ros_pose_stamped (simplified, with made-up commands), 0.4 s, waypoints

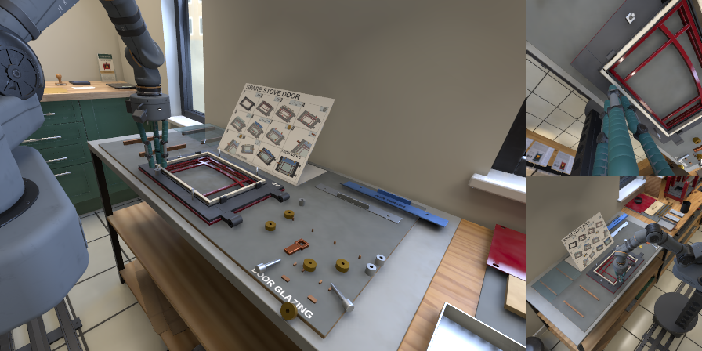R 436 387 66, 0 -1 -100, 100 -1 1, 25. Base. Camera 125 -335 385, 67 61 -43, 70 -72 7
pose: {position: {x: 0.4359, y: 0.3868, z: 0.0664}, orientation: {x: 0.711, y: 0.703, z: -0.001, w: 0.004}}
gripper: {position: 0.0249}
base: {forward: 0.0000, left: 0.0000, turn_left: 0.000}

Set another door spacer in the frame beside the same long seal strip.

pose: {position: {x: 0.4779, y: 0.3154, z: 0.0887}, orientation: {x: 0.711, y: 0.703, z: -0.002, w: 0.004}}
gripper: {position: 0.0299}
base: {forward: -0.0001, left: 0.0006, turn_left: 0.000}
